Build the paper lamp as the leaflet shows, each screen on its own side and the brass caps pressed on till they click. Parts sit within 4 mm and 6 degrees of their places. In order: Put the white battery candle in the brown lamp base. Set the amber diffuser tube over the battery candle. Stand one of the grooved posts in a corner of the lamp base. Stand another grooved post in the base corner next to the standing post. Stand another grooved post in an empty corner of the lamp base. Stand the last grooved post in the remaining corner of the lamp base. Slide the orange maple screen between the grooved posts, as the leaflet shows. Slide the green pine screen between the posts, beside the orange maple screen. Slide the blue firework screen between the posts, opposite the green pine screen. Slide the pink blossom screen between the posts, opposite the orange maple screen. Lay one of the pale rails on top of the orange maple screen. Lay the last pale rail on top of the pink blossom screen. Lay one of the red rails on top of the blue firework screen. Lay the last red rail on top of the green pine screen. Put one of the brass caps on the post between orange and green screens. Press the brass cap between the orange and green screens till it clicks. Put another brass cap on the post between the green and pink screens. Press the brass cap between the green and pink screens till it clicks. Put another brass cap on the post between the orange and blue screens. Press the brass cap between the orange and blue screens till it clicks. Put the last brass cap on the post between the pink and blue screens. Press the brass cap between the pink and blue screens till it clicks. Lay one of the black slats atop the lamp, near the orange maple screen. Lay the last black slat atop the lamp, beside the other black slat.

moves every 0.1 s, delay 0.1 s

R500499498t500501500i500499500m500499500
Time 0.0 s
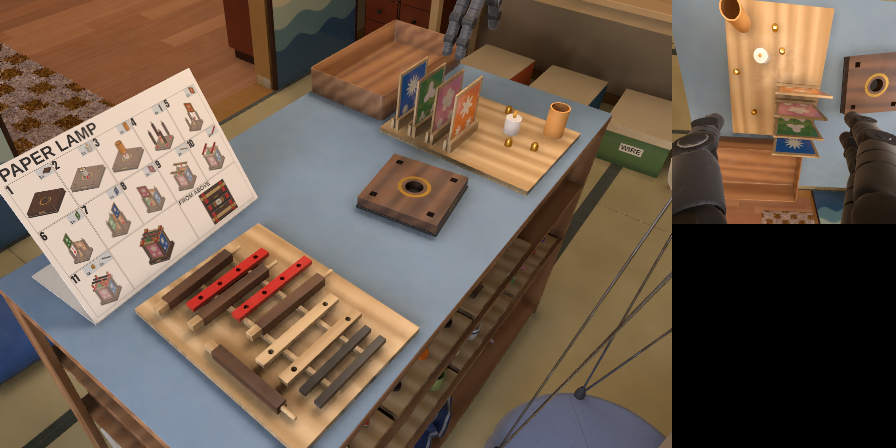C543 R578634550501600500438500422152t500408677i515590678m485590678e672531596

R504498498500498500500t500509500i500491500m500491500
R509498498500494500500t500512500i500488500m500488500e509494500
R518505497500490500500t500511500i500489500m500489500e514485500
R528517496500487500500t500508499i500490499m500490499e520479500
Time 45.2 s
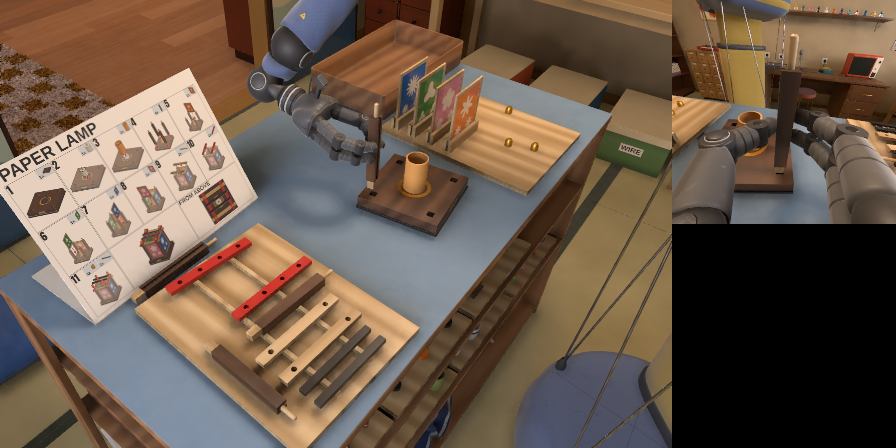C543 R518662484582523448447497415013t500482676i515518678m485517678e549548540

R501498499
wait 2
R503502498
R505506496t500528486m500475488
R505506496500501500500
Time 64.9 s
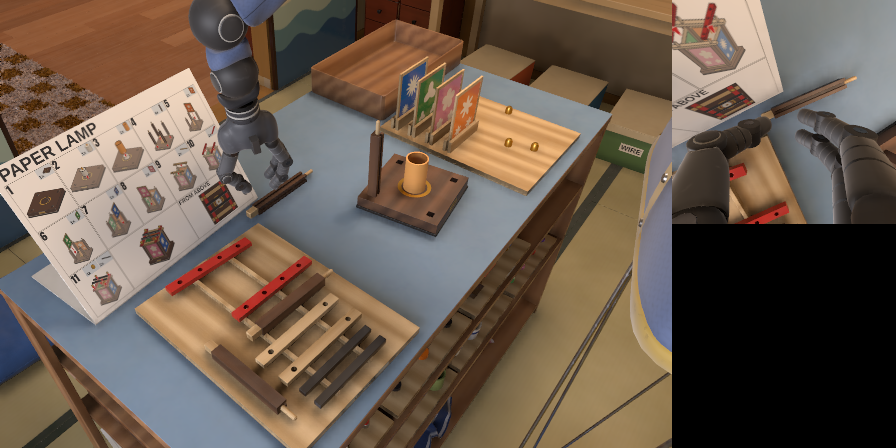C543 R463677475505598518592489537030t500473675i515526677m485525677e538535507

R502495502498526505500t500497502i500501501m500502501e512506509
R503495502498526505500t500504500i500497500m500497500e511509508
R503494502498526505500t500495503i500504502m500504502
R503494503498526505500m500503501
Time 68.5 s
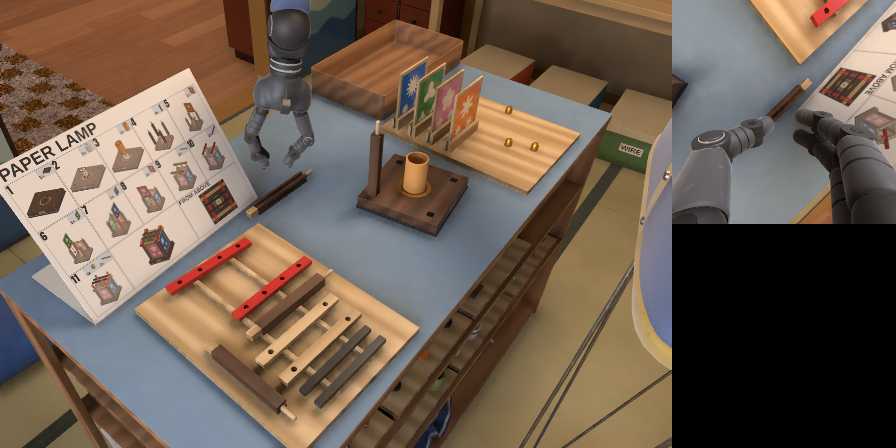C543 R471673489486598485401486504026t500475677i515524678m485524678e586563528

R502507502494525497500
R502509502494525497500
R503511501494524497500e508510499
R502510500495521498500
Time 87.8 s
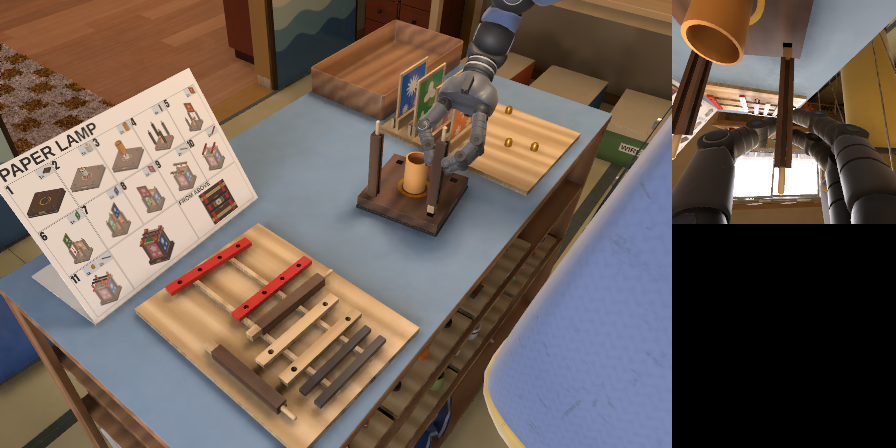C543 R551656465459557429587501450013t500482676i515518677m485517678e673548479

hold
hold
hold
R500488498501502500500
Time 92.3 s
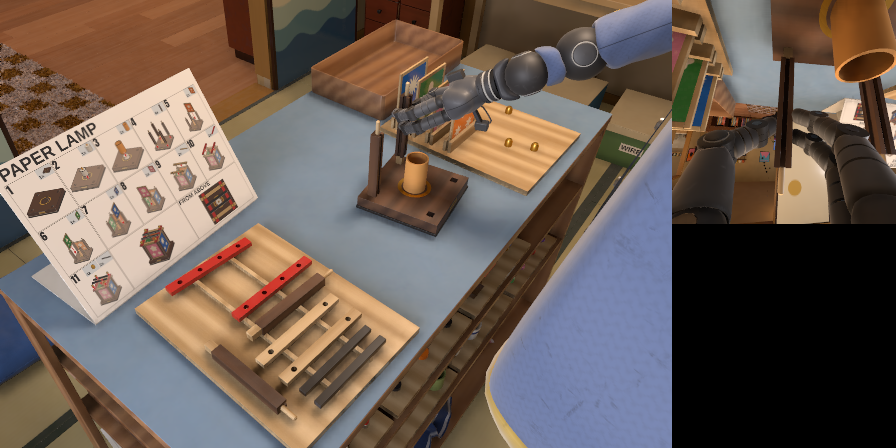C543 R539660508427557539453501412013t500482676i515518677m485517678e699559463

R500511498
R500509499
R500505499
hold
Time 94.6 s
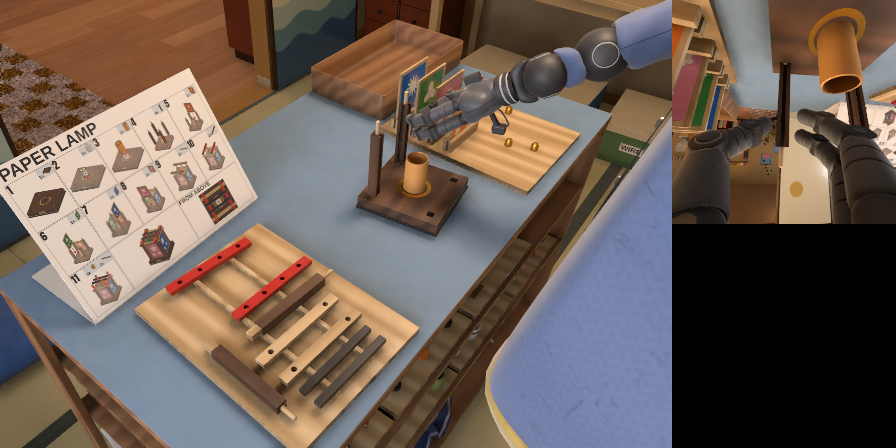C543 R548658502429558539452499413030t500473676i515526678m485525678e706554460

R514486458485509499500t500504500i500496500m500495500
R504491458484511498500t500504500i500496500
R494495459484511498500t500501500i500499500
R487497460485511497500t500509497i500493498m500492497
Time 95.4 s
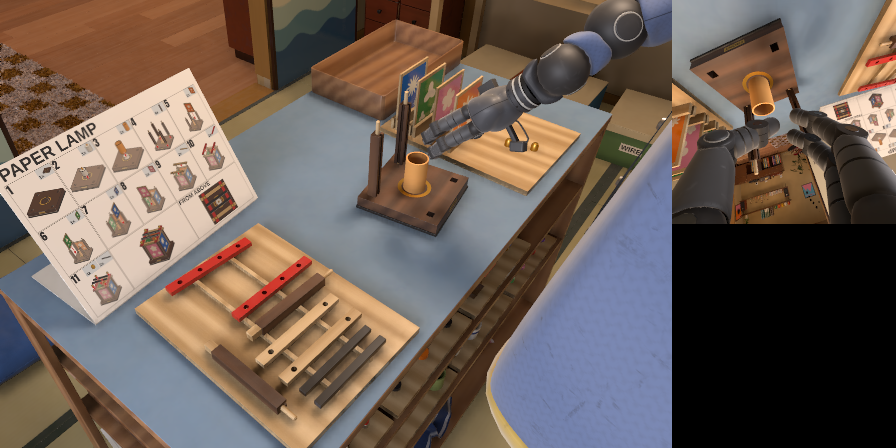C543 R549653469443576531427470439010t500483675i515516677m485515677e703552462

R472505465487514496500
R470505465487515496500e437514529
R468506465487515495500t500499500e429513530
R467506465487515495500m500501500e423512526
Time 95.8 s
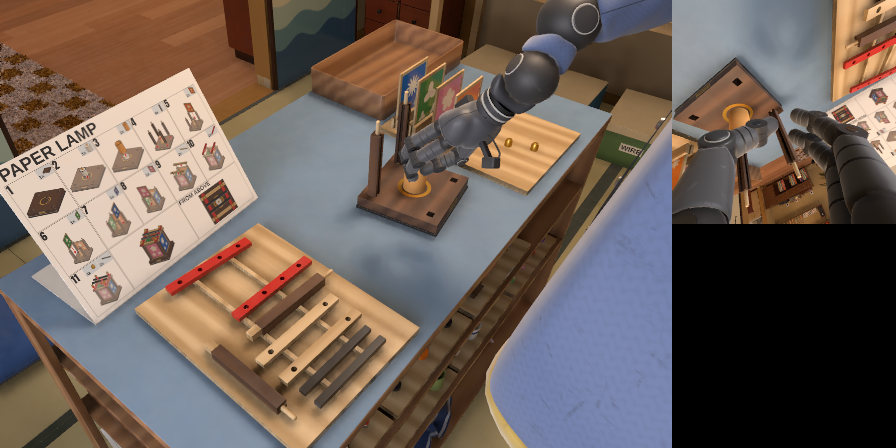C543 R539656455451583526416463461014t500481677i515518678m485517678e682559473

R466507466488515494500
R466508466489516494500
R465509467489516494500
R464509467489516494500e418506507
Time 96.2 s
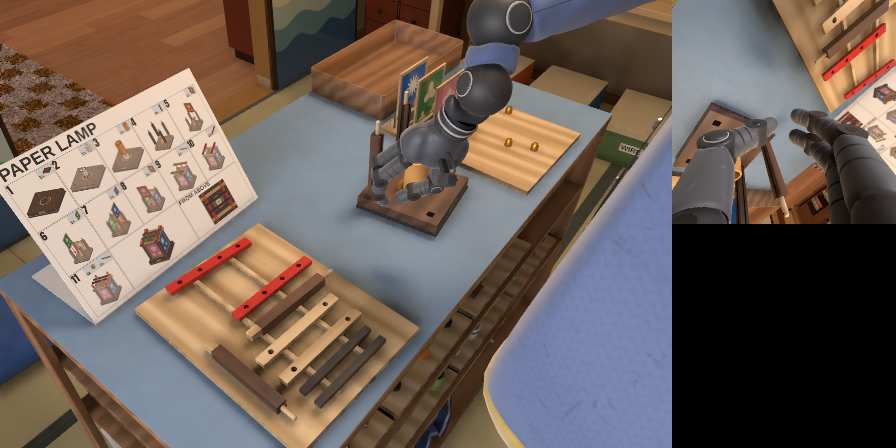C543 R526660441462590520408464487015t500480677i515518678m485518678e649565482

R463509467490516494500e414488508
R464510467491516493500e409470507
R464510469491517493500e413464503
R465510470492517493500e423477495
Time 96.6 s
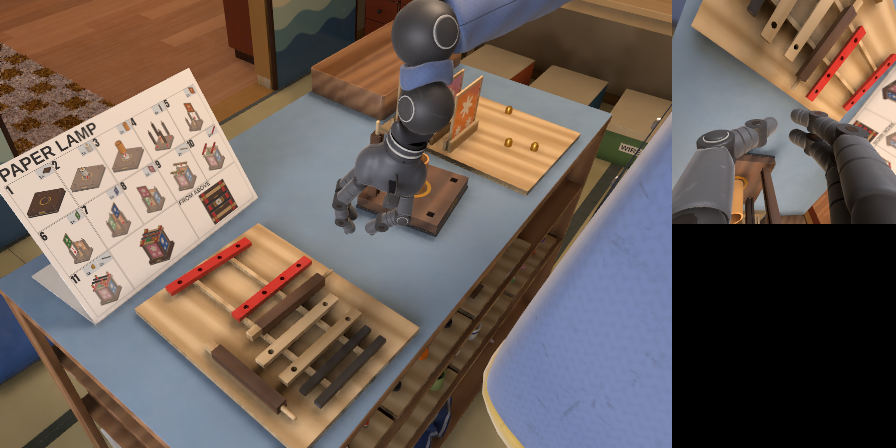C543 R511665428473595514405471514015t500480677i515518678m485518678e613562485

R466511471492517493500e430481490
R467511472492516493500e439490486
R467511474493517493500e448505482
R469512475493517493500e453505481
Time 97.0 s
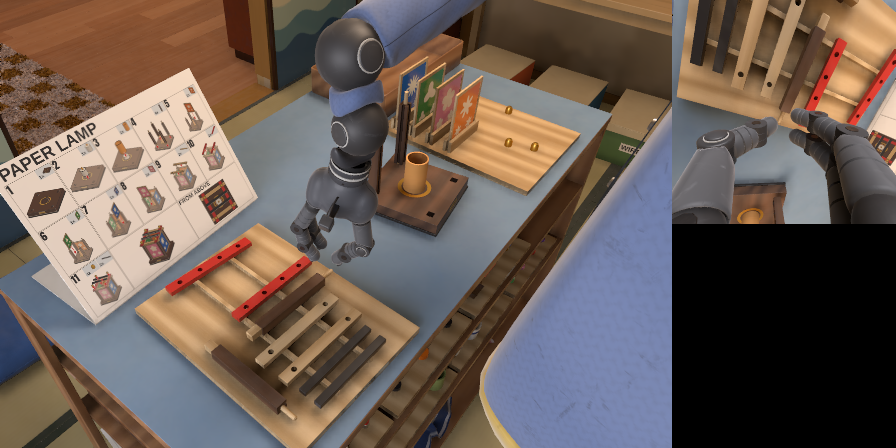C543 R497670416486599509410483540015t500480677i515518678m485518678e581553481

R472512478494516494500e455496482
R477512482496514494500e464499484
R485510488497511495500e478506488
R492506493498508496500
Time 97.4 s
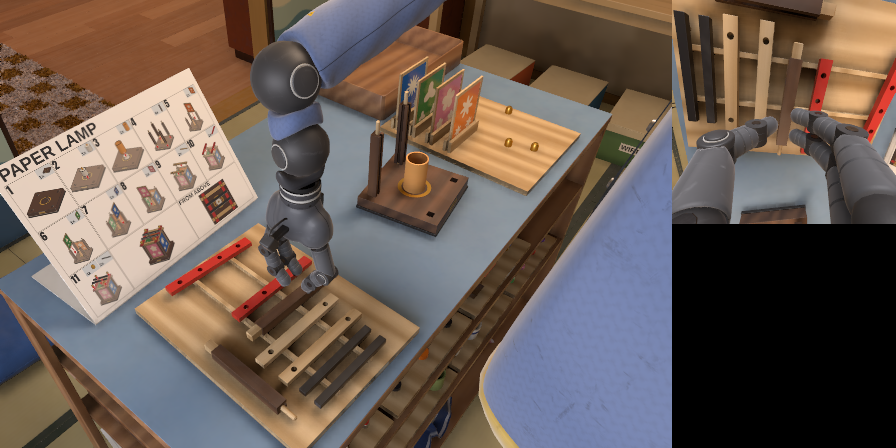C543 R485676407497600503421496561015t500480677i515518678m485518678e562554473

R498502498499504498500
R500500499
hold
hold
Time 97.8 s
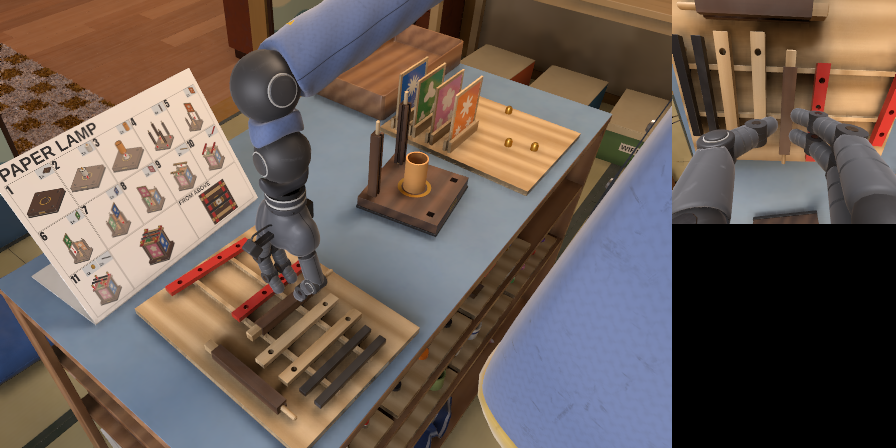C543 R483678406501600501426500567015t500480677i515518678m485518678e559555471

hold
R499508501
R499515503
R500517503
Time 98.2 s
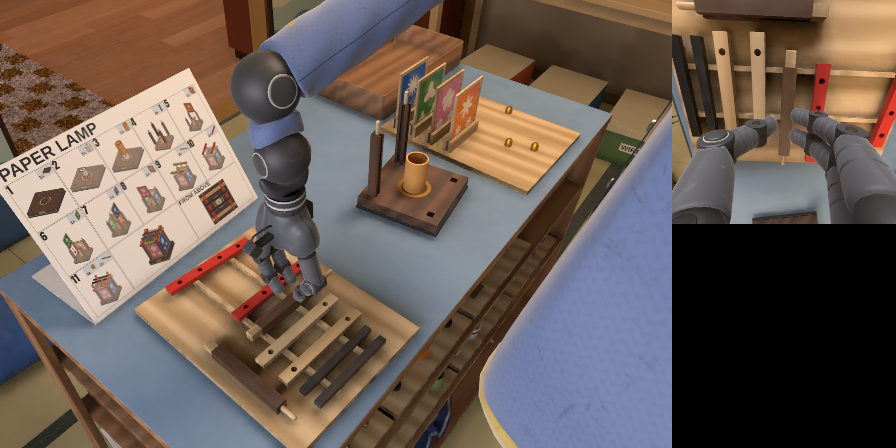C543 R483679406501600501426500567015t500480677i515518678m485518678e559556471

R500512501
R500506499
hold
R503500495
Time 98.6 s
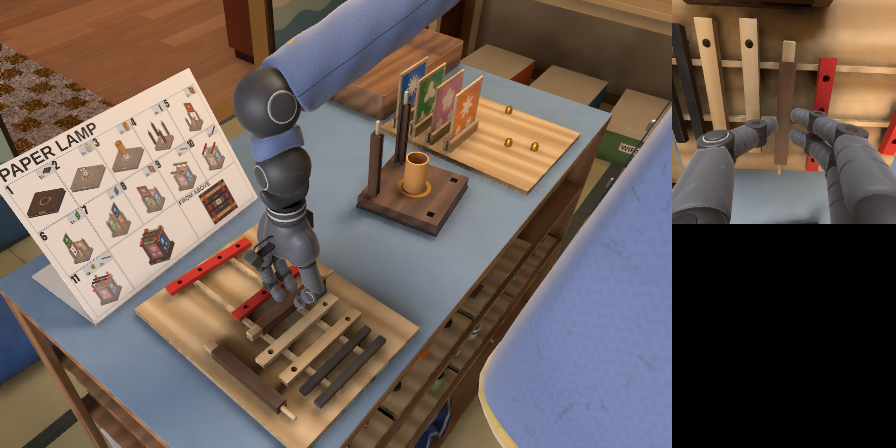C543 R483685408501600501426500567016t500480677i515518678m485518678e560560470

R507500492
R510499490
R511499489
R510499489t500501500
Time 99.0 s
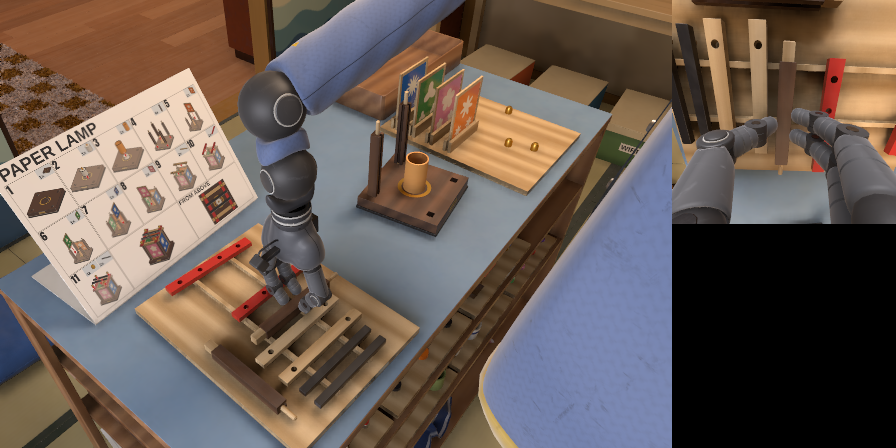C543 R486685405500600501426500567016t500480677i515519678m485519678e561561470

R509499490e502500501
R509500490e502500501
R508500492i500499500
R502500498m500499500
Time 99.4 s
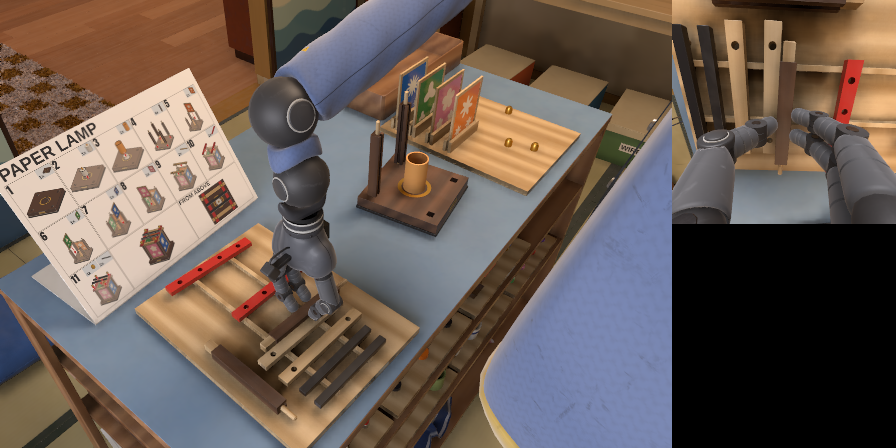C543 R490685401500600501426499567016t500480677i515519678m485519678e561561471

R494499504
R490499508
R489499508
R489499508
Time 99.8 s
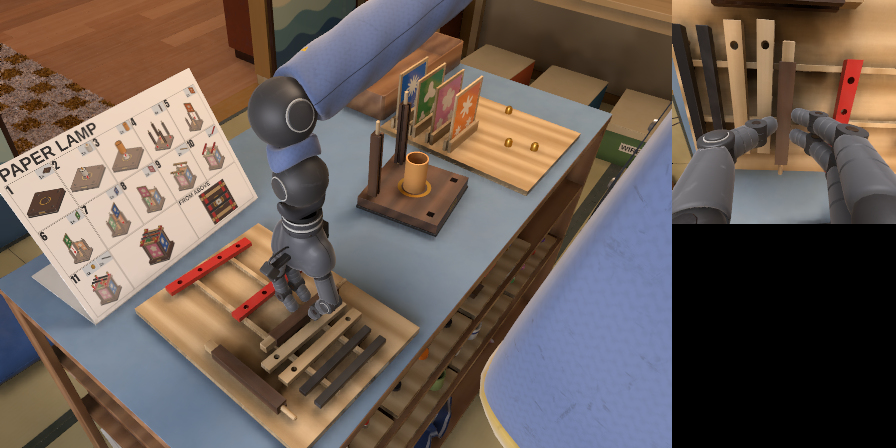C543 R489685403501600501426500567016t500480677i515519678m485518678e561561471

R490498507t500497499i500503499m500503500
R495492504499500502500t500494499i500506499m500507500
R500486502497499503500t500493500i500507500
R504487503493500506500t500496500i500504500m500504500e533497516
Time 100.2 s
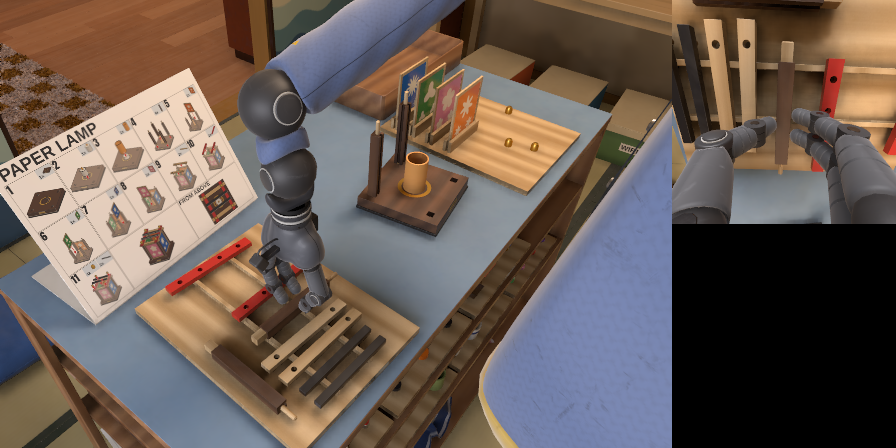C543 R485684406500600500426500567021t500478676i515521677m485521678e561560471

R505492505490500509500e548503520
R506495506489500510500
R506496506488500510500
R506496506488500511500
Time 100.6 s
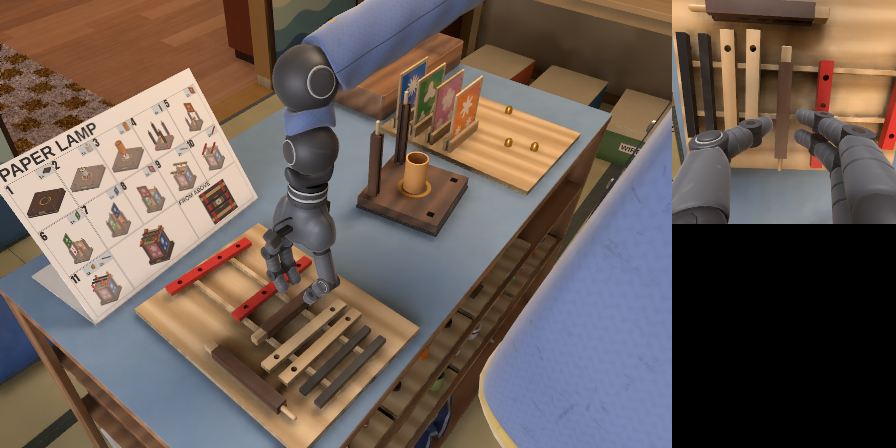C543 R487680408489599488425500567028t500474676i515524678m485525678e578560478

R505496506489500511500
R504497504491500509500
R503497503493500506500
R502498501496500503500
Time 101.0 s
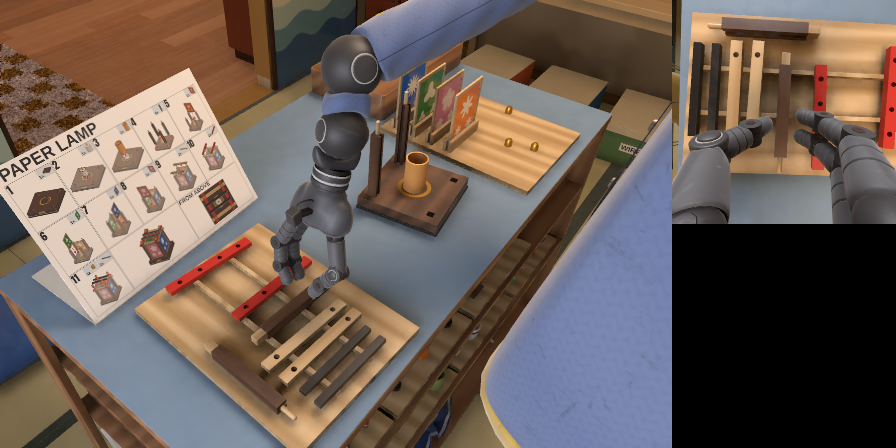C543 R488679410476593474425500566028t500474676i515524678m485525678e599565482

R500499499
hold
hold
hold
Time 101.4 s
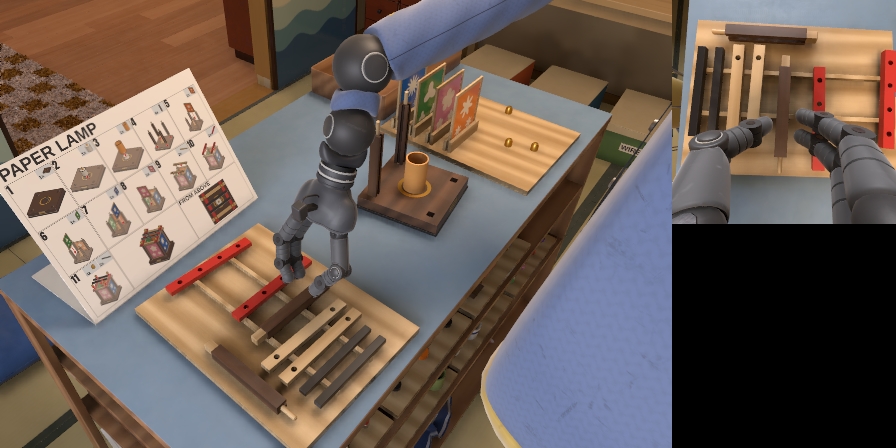C543 R489678410474592470425500567028t500474676i515524678m485525678e603566483

R500507498e501503499
R500515498e501507498
R500517497e501510497
R500515498e502510497
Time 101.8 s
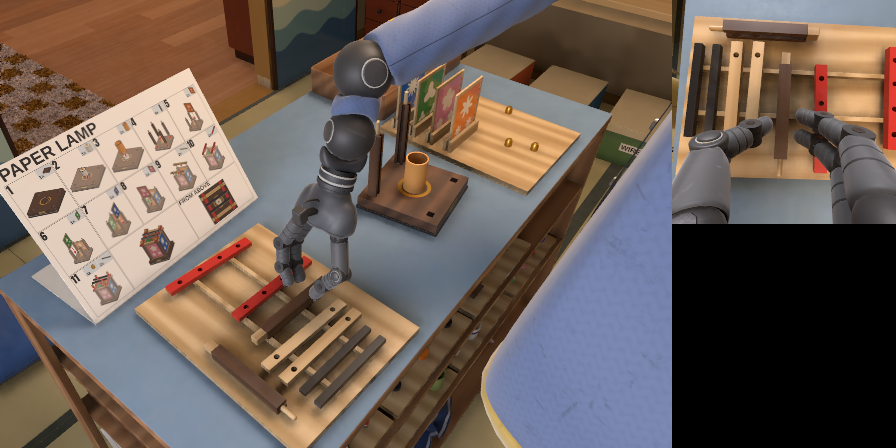C543 R489682410473592470425500567028t500474676i515524678m485525678e603568482

R500513498500500501500e502508497
R500511499
R500506499
hold
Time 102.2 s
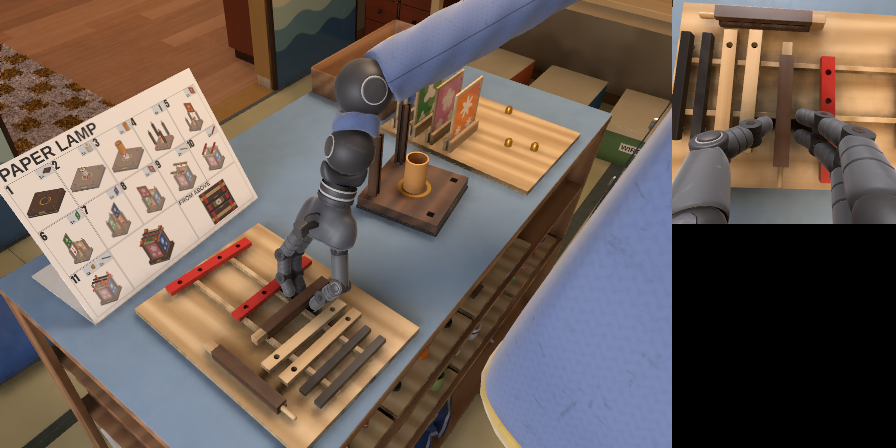C543 R489688410473591470425500566028t500474676i515524678m485525678e603571481

hold
R500499498t500503501i500497501m500496500
Rt500504501i500496501m500495500
Rt500504500m500495500
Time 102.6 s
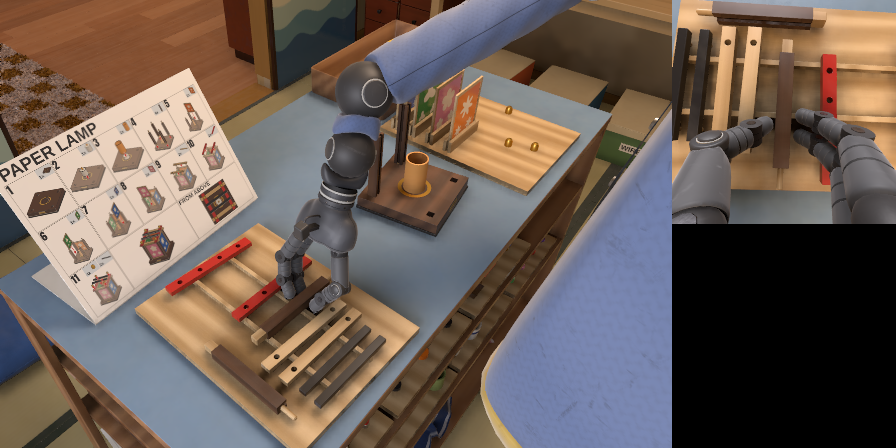C543 R489689410473591470425500566026t500475677i515523678m485523678e603572481

Rt500506500i500494500m500495500
Rt500506500i500494500m500495500
Rt500502500i500494500m500495500
Rt500506497i500495498m500495498
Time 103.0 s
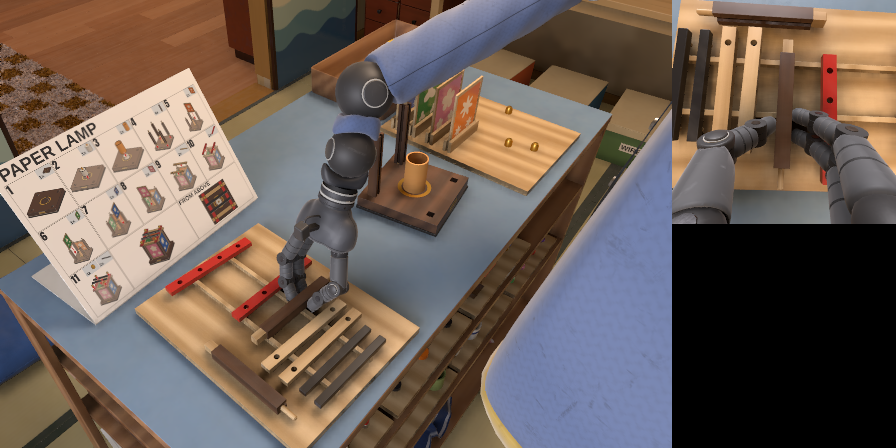C543 R489689410473591470425500566017t500479677i515519679m485519679e603572481

Rt500518492i500487494m500487494
Rt500529485i500479490m500479490
Rt500531484i500476489m500477489
R500498499m500477490
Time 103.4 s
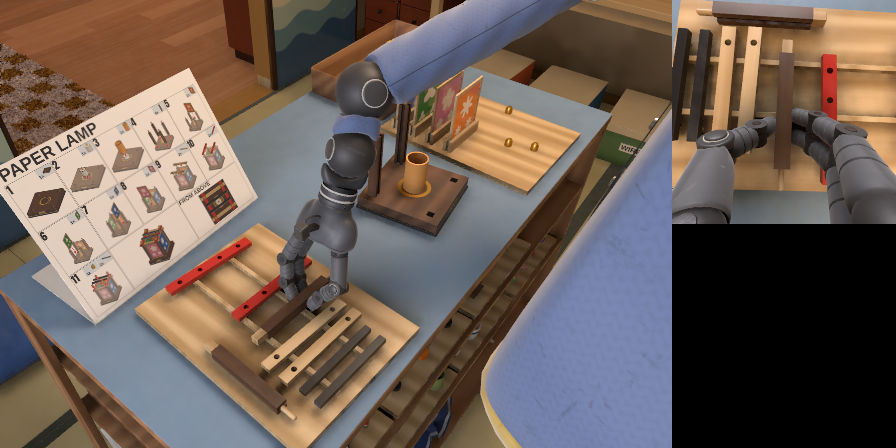C543 R489689410473591470425500566014t500481676i515517678m485517678e603572481

R500492499
R500485499
R499480498
R499478498
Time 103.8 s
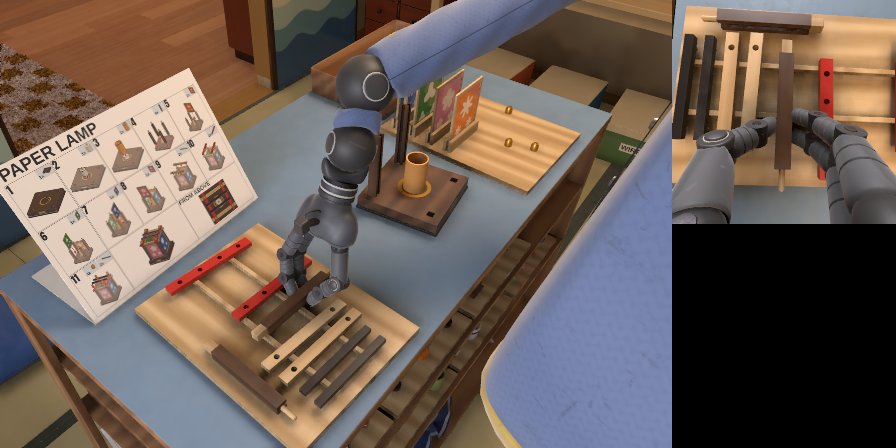C543 R489685410473591470425499566013t500481676i515517678m485517678e604570481

R499480499
R500484499e501489504
R501491499
hold
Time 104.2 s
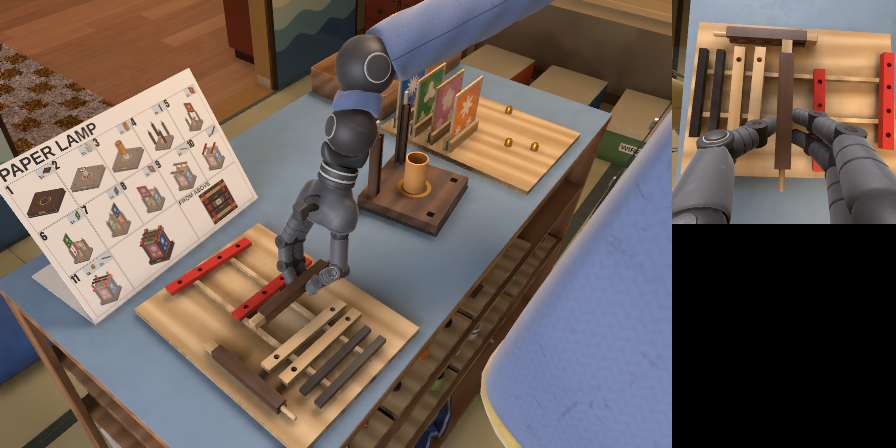C543 R489677410473591470425499567013t500481676i515517678m485517678e604565483

R500499499
hold
hold
hold
R501496499502497502500
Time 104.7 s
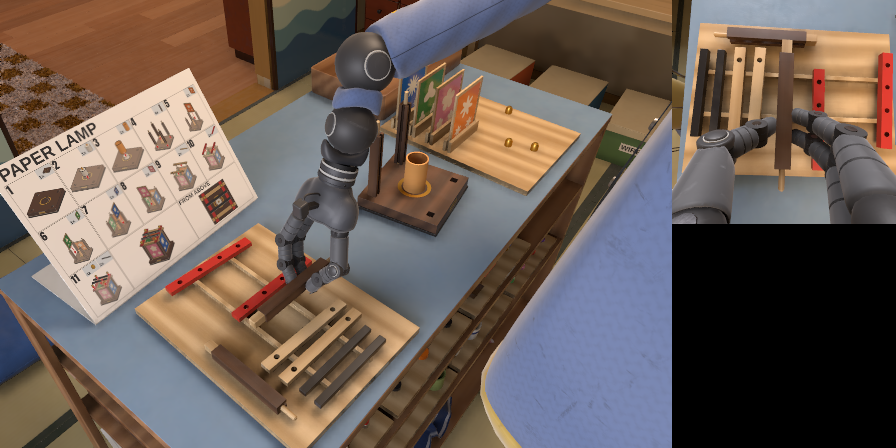C543 R489677410473591470425500567013t500481676i515517678m485517678e604565483

R503493501504495504500
R507490504507492507500
R511490506509490509500
R514489509510489510500
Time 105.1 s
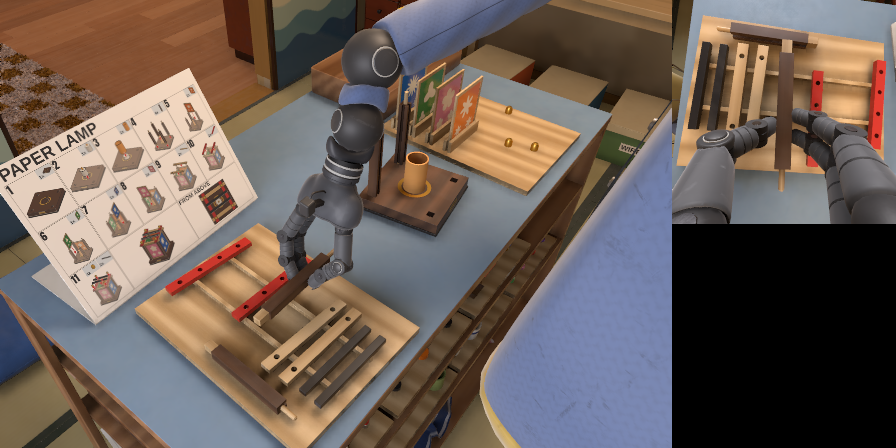C543 R490675411470591473421492561013t500481676i515517678m485517678e607564484

R516489511511489510500
R517489513512489510500e534490504
R518490513512489509500e536490504
R519490514512489509500e537490502
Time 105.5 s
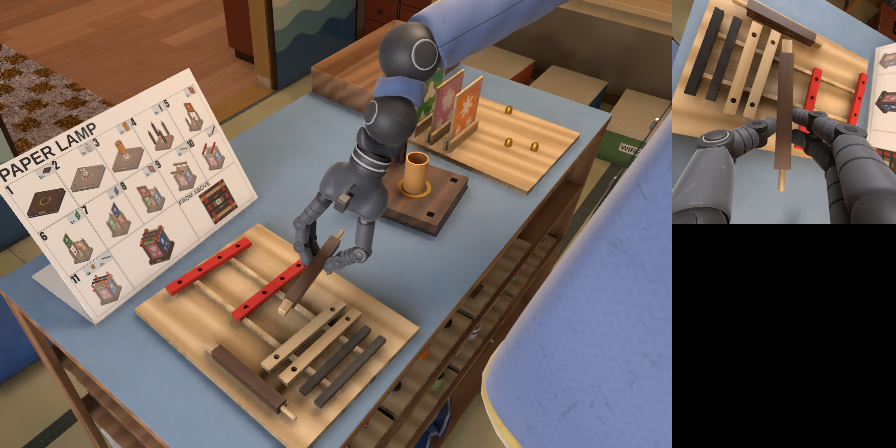C543 R497671416460590482415471544013t500481676i515517678m485517678e619560486

R519491514512489508500e539495500
R520491515513489508500e541494499
R521491515514489508500
R520491515514490508500
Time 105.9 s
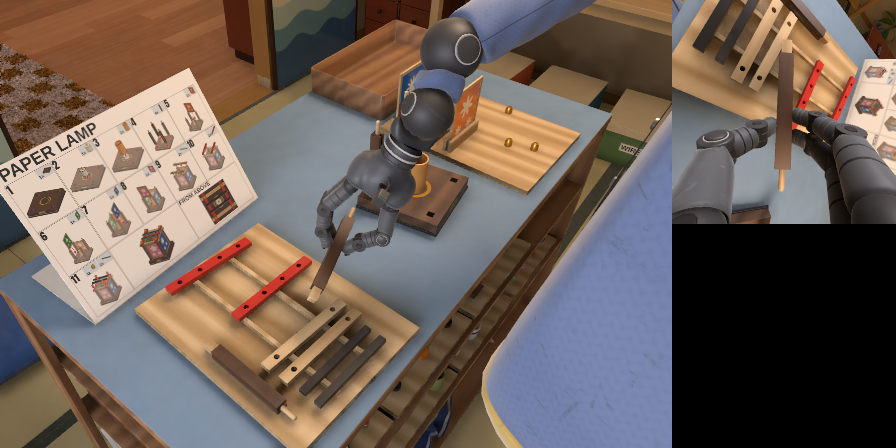C543 R505667423452587490414455523013t500481676i515517678m485517678e634557486

R520492514514490507500
R521492515514490507500
R521492515515490506500
R521493515515490506500e544497489
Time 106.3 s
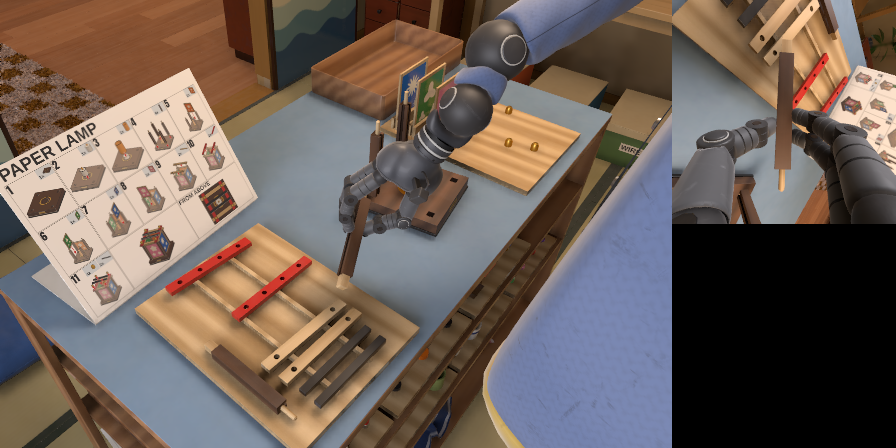C543 R513664430444583500417444499013t500481676i515517678m485517678e652556484

R520493515515490506500e544498487
R519492516516491506500e544499486
R520493515516491506500e542499484
R520493515516492505500
